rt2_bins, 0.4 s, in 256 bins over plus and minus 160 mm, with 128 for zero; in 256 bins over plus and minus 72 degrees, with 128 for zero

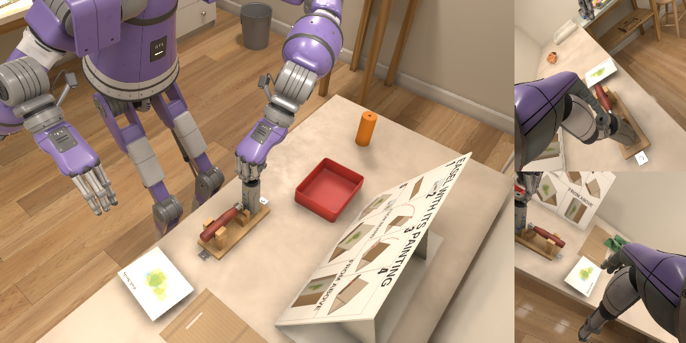R 317 -365 208, 0 0 -100, 100 0 0, 96, tips 15 -12 123, 21 106 124, 4 106 125, -13 107 122. L 475 -87 147, 0 0 -100, 0 100 0, 9, tips 15 -30 124, 16 -64 125, 7 -44 69, -10 -40 60. Base. Camera 887 -520 803, -46 50 -74, 72 69 2

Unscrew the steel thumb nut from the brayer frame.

0 128 128 128 128 128 128 0 128 128 128 128 128 128 128 128 128 128 128 128 127 128 127 129 128 179 255 128 128 128 128 128 128 128 128 126 128 127 127 128 128 128
